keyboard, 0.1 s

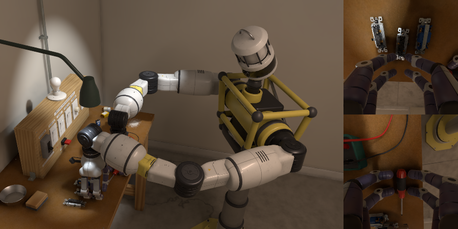R -196 1270 1408, 0 100 0, 95 0 -31, 40, tips 29 -33 210, 29 33 211, -29 33 211, -29 -33 211. L -272 1229 1200, 5 100 -1, 13 0 99, 27, tips 30 26 234, 29 -27 235, -29 -26 235, -29 25 234. Camera 2171, 4 53 85, 100 -8 0

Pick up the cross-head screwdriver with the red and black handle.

L> a4 r5 w1 x1
